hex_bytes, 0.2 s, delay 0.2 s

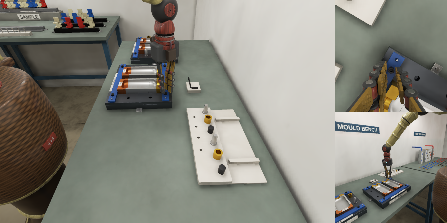R -11 402 594, 0 100 -6, -83 -3 -56, 17. Camera 481, 0 67 74, 100 1 0

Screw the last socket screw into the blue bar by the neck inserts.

7FB8017F28277E127CDFE
